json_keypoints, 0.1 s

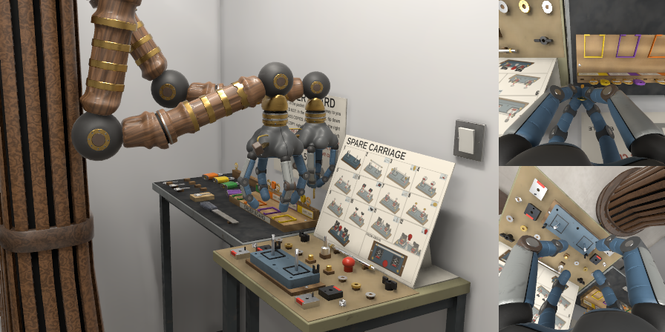R 374 -305 184, 0 0 -100, 10 100 0, 78, tips 0 -49 179, 49 0 179, 0 48 179, -48 0 179. L 655 -58 135, 2 0 -100, -70 71 -1, 3, tips 0 11 178, 10 1 178, 0 -11 177, -11 0 177. Base. Camera -354 -1538 598, 46 86 -23, 88 -47 0
{"right": {"points": [373.8, -304.9, 304.1, 369.1, -353.3, 184.0, 378.6, -256.2, 184.2], "thumb": [0.0, -48.9, 179.2], "index": [49.1, 0.2, 179.1], "middle": [0.4, 48.3, 179.2], "ring": [-48.3, -0.1, 179.0]}, "left": {"points": [653.3, -58.8, 255.3, 647.3, -50.1, 135.2, 663.5, -66.5, 135.4], "thumb": [0.0, 11.1, 177.7], "index": [10.5, 0.7, 177.9], "middle": [-0.3, -11.5, 176.8], "ring": [-11.1, -0.2, 177.5]}, "base": [0.0, 0.0, 0.000]}

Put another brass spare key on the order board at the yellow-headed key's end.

{"right": {"points": [373.9, -305.0, 303.9, 369.2, -354.0, 183.9, 378.8, -256.1, 184.0], "thumb": [0.0, -48.8, 179.1], "index": [49.0, 0.2, 179.2], "middle": [0.4, 48.6, 179.3], "ring": [-48.3, 0.0, 179.2]}, "left": {"points": [653.9, -58.5, 247.4, 649.0, -50.8, 127.3, 663.1, -65.1, 127.5], "thumb": [-1.0, -2.9, 168.7], "index": [-10.5, -2.3, 163.9], "middle": [6.7, 3.5, 166.8], "ring": [6.9, 8.8, 165.5]}, "base": [0.0, -0.1, 0.000]}
